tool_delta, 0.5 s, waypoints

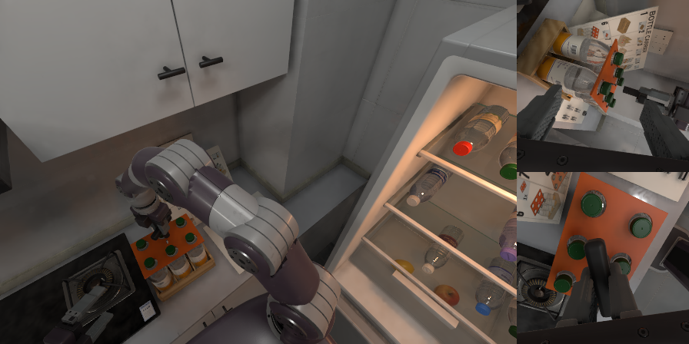R -308 657 384, 1 100 1, 95 -1 -32, 19. L -417 694 173, 19 38 90, 7 -93 37, 94. Base. Head -36 46. Camera 1760, 0 72 69, 100 0 0

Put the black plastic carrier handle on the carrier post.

R493494515501500496481 L500500500500500500500 B500500500 E501500
